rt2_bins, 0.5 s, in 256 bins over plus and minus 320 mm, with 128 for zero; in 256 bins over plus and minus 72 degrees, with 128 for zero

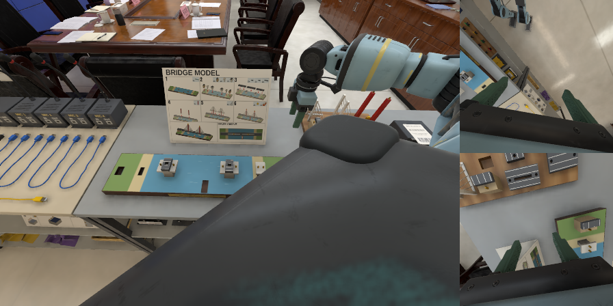R 380 -541 969, 0 1 -100, -75 66 1, 64. L 358 303 1181, 0 0 -100, 0 100 0, 110. Base. Head -38 51. Camera 126 -47 1389, 50 -39 -78, -61 -79 0

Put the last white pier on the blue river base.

0 109 76 128 128 127 127 107 128 128 128 128 128 128 0 128 128 128 128 128
